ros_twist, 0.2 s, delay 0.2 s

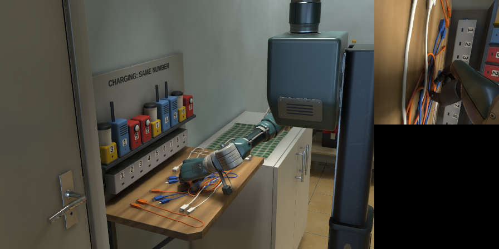R 450 -128 12, 47 -60 -64, 79 61 1, 8, tips 14 30 124, 15 62 125, 6 43 74, -10 41 66, -22 39 60. Base. Camera -146 1043 625, 43 -85 -29, -90 -44 -3

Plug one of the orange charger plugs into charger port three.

twist: {linear: {x: 0.000, y: 0.000, z: 0.000}, angular: {x: 0.00, y: 0.00, z: 0.00}}
gripper: {position: 0.000}
thumb: {thumb_x: 0.000, thumb_y: 0.020, thumb_z: -0.009}
index: {index_x: 0.000, index_y: -0.024, index_z: -0.009}
middle: {middle_x: 0.000, middle_y: 0.000, middle_z: 0.000}
ring: {ring_x: 0.000, ring_y: 0.000, ring_z: 0.000}
little: {little_x: 0.000, little_y: 0.000, little_z: 0.000}
cmd_vel: {linear: {x: 0.000, y: 0.000}, angular: {z: 0.00}}
